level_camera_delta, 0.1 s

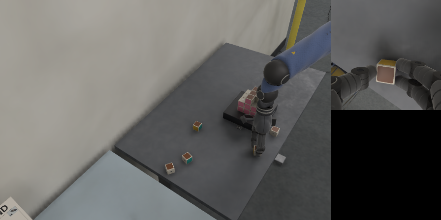R 312 976 745, -4 98 -22, 18 22 96, 28, tips 0 -25 176, 15 25 178, -15 26 178. Base. Camera 1013, -6 70 72, 100 8 0

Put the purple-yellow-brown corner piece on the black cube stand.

R504475510501513498485t500507498i500494498m500494498
